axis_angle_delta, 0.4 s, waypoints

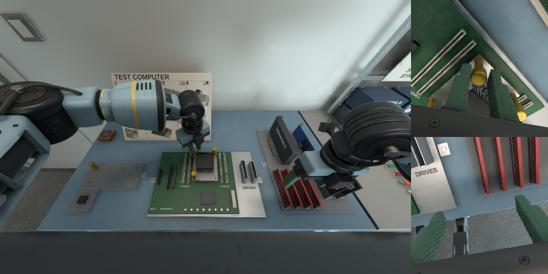R 326 -271 158, 0 0 -100, 1 -100 0, 84. L 497 42 75, 0 0 -100, 56 -83 0, 21. Base. Head 0 50. Camera 180 0 526, 64 0 -77, 0 -100 0

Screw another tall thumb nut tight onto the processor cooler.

right position: 0.0 0.0 0.0
left position: -0.9 -0.4 0.0; rotation: 0.02 0.01 -1.00 0.2
base: 0.0 0.0 0.0
head: 0.1 0.0
